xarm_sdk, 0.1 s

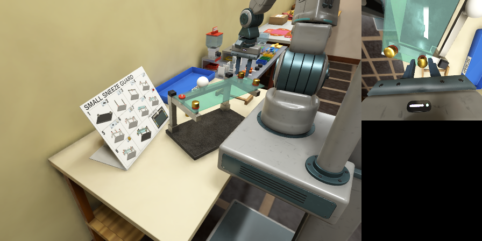R 322 -264 249, 3 -1 -100, 99 10 3, 33. Base. Camera -33 638 630, 51 -65 -56, -80 -61 -2
arm.set_servo_cartesian([321.9, -264.4, 248.8, 178.2, 0.7, 96.0])
arm.set_gripper_position(259)
base.move(0.0, 0.0, 0.0)

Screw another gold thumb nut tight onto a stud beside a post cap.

arm.set_servo_cartesian([322.5, -264.0, 249.1, 178.2, 0.9, 102.5])
base.move(0.1, 0.0, 0.0)
